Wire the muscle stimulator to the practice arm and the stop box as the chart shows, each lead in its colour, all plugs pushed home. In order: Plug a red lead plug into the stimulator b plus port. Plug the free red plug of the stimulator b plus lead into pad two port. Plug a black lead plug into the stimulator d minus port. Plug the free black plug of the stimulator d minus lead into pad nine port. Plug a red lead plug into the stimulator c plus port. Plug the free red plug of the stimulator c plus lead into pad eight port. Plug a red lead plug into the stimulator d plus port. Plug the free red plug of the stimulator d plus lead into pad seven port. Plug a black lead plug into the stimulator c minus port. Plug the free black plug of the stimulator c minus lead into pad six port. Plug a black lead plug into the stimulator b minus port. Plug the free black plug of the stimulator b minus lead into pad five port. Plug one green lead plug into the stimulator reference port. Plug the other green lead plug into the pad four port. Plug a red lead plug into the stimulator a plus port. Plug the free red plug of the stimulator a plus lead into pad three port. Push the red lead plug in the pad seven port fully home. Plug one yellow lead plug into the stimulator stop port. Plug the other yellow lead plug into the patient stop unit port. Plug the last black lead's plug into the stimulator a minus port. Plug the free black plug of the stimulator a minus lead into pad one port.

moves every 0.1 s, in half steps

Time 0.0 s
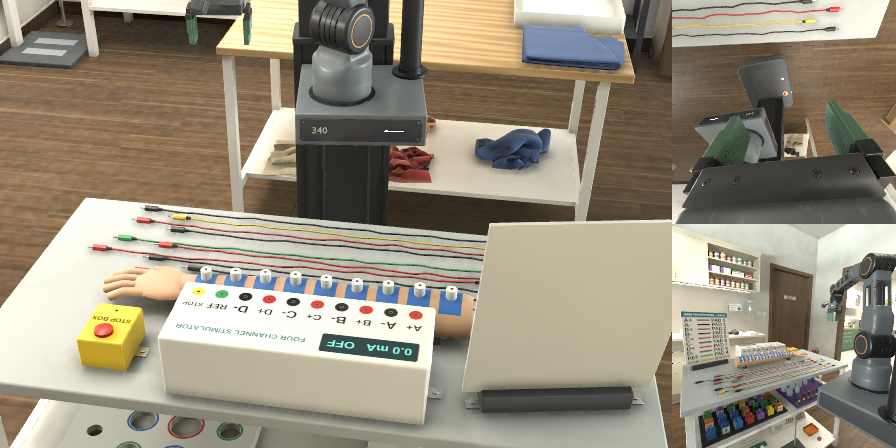C533 R442672674500600500400500503094e495614739

hold
B504500499
B516500496
B531500492
B544499488
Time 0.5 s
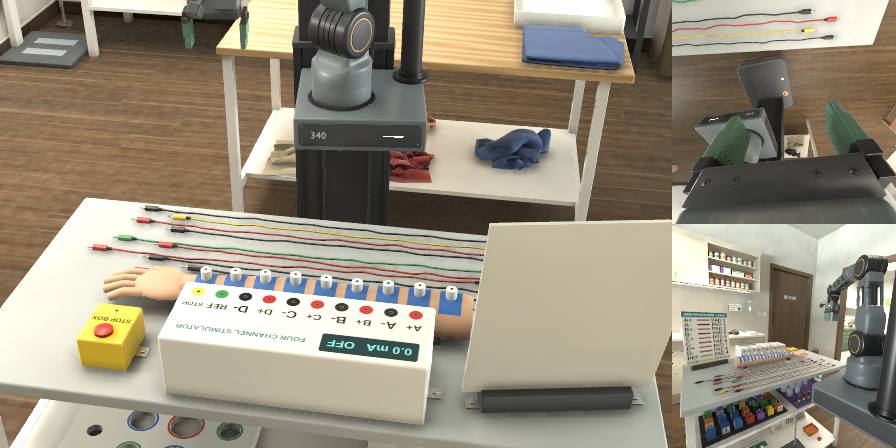C533 R440672666500600499400500504094e495614733

B553499485
B556499485
B555499486
B550499487
B540500490
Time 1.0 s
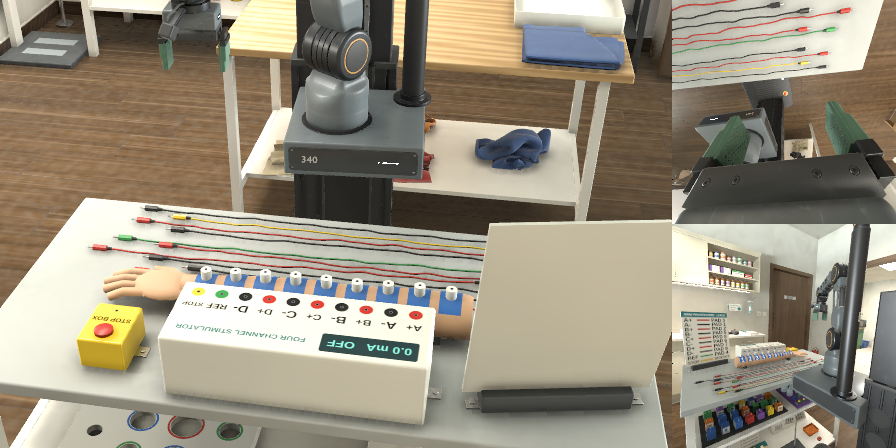C533 R433672641500600500401500510094e492614704

B525500495
hold
hold
hold
hold
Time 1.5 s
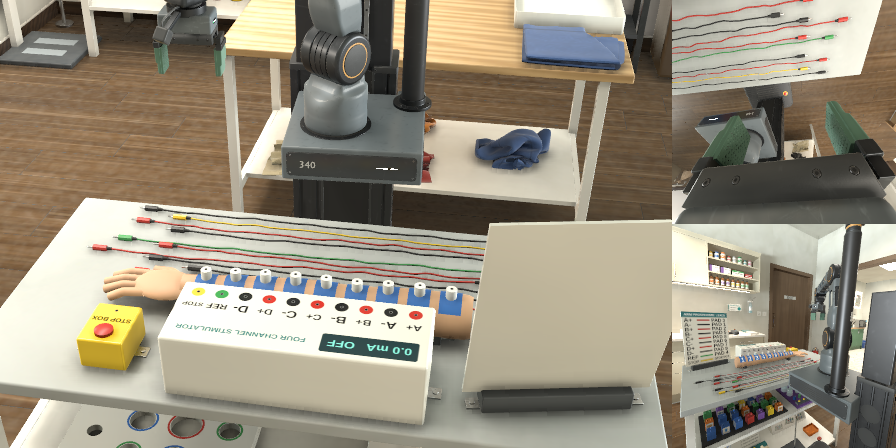C533 R432672637500600500401500510094e491614698

R504502497500500500460
R523508492504506497460
R546518482507512493460
R572532471508518488460
R589540466509524484462
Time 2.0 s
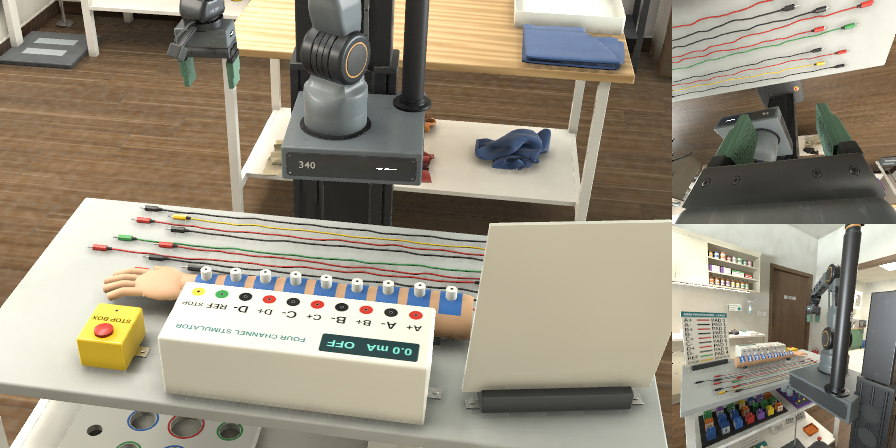C533 R444677633506600504402505521068e492614697

R597540463511526484500
R599540460511526484500
R599540460511526484500
R601542460511526484500
R601542460511526484500
